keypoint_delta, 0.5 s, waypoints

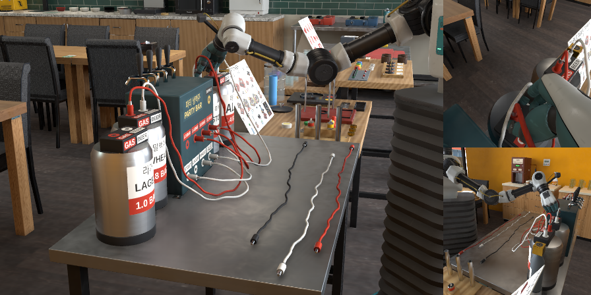R -87 332 1893, -52 85 -11, -9 7 99, 3, tips 14 34 124, 15 60 126, 7 45 63, -10 43 56, -22 42 51. Base. Camera 630, 0 30 95, 100 0 0

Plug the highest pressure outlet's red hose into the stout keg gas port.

R500503500501501505502500496t502509498i501490497m500500501r500499501l501499501 B500500500
